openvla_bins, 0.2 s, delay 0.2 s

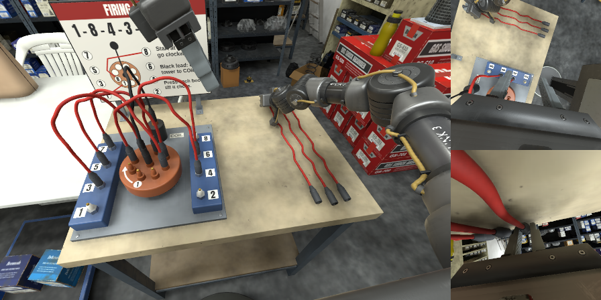R 181 -216 874, -10 -23 97, -99 10 -8, 18. L -31 -123 318, 39 55 74, 24 72 -66, 56. Base. Head -10 48. Camera 515, 0 -67 -74

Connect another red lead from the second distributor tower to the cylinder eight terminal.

128 110 96 125 131 131 0 128 128 128 128 128 128 130 128 128 128 128 128
